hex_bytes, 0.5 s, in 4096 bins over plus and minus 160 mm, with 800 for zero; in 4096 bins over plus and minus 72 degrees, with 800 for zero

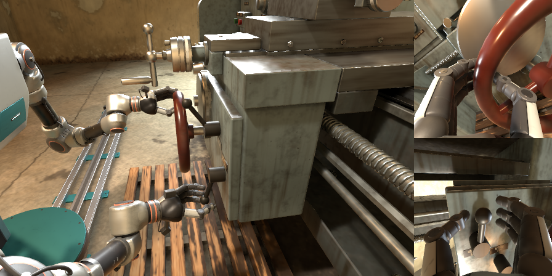R -20 529 576, 86 21 47, -49 5 87, 47, tips 0 -33 145, 23 31 147, 0 31 147, -23 30 147. L -118 339 926, 99 0 14, 12 60 -79, 23, tips 0 23 144, 23 -14 147, 0 -17 147, -23 -16 147. Camera 989, -1 48 88, 100 2 0

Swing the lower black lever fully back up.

7F8828811800800800A1F8008008008008008008008008008008008003829707F5800801379F04800800800800800800800800800800800800
